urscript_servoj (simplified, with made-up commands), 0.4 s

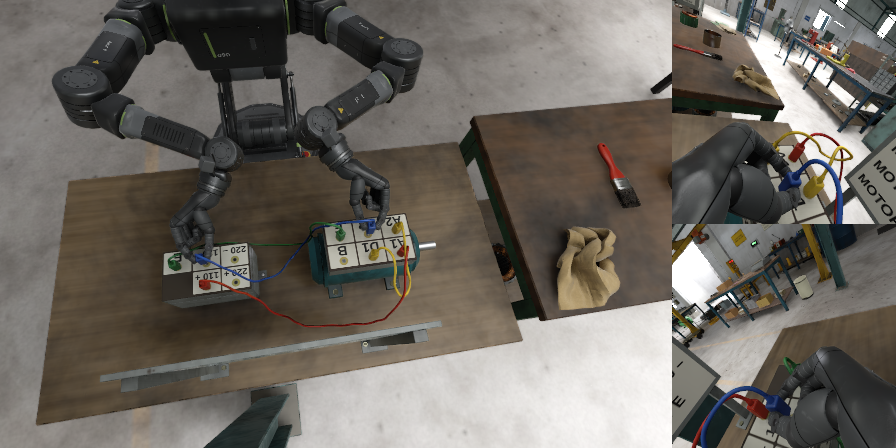R joints 119 15 -104 83 -142 93 -1, 736 -102 941, 90 13 -42, 11 -99 -7, 4, tips 15 32 124, 16 59 125, 7 44 66, -10 42 59, -22 40 54. L joints 116 36 -88 88 32 -94 154, 735 262 1006, 87 -6 -49, -6 -100 1, 5, tips 16 -32 124, 16 -59 126, 7 -45 66, -10 -42 59, -22 -41 54. Torso joints 126. Base. Camera 961 112 1647, -34 11 -93, 15 99 6
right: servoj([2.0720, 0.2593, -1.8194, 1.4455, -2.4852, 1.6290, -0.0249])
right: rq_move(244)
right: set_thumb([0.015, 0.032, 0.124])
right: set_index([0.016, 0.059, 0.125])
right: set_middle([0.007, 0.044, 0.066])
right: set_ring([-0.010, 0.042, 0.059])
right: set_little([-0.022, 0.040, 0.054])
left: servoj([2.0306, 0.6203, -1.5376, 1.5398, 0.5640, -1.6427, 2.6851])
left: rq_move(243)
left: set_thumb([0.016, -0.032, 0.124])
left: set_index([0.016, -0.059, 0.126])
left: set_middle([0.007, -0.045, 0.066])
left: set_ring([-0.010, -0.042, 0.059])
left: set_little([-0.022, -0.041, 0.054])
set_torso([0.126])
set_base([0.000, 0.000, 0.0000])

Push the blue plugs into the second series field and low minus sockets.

right: servoj([2.0703, 0.2594, -1.8207, 1.4433, -2.4847, 1.6264, -0.0258])
right: rq_move(255)
right: set_thumb([0.016, 0.042, 0.121])
right: set_index([0.017, 0.050, 0.122])
right: set_middle([0.007, 0.045, 0.064])
right: set_ring([-0.010, 0.043, 0.057])
right: set_little([-0.022, 0.041, 0.052])
left: servoj([2.0298, 0.6183, -1.5381, 1.5360, 0.5659, -1.6414, 2.6830])
left: rq_move(254)
left: set_thumb([0.017, -0.045, 0.120])
left: set_index([0.018, -0.046, 0.121])
left: set_middle([0.007, -0.045, 0.063])
left: set_ring([-0.010, -0.043, 0.057])
left: set_little([-0.022, -0.042, 0.052])
set_base([0.000, 0.000, 0.0002])
